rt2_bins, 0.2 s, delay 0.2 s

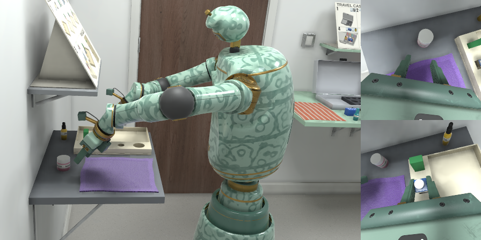R 576 45 85, 64 11 -76, 18 -98 1, 27. L 601 251 69, 54 -21 -82, -35 -94 1, 49. Base. Camera 298 1506 679, -1 -94 -34, -100 -2 8

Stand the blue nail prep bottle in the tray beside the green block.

0 128 128 128 128 128 128 205 128 128 128 128 128 128 141 128 128 128
